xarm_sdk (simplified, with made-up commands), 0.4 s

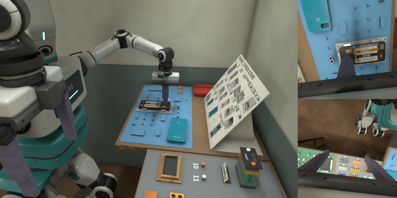R 291 -331 285, 0 0 -100, 0 100 0, 128. L 463 321 34, 0 0 -100, -100 3 0, 0. Base. Camera 522 -582 568, -14 86 -49, 99 14 -3
right.set_servo_cartesian([290.9, -330.9, 284.5, 179.9, 0.1, 179.9])
right.set_gripper_position(850)
left.set_servo_cartesian([462.5, 321.2, 34.1, -179.8, 0.2, -91.8])
left.set_gripper_position(0)
base.move(0.0, 0.0, 0.0)

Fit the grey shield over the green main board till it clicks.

right.set_servo_cartesian([292.1, -330.3, 285.3, 180.0, 0.0, 179.9])
left.set_servo_cartesian([497.7, 326.6, 41.0, -180.2, 0.0, -88.4])
left.set_gripper_position(173)
base.move(0.1, 0.0, 0.0)
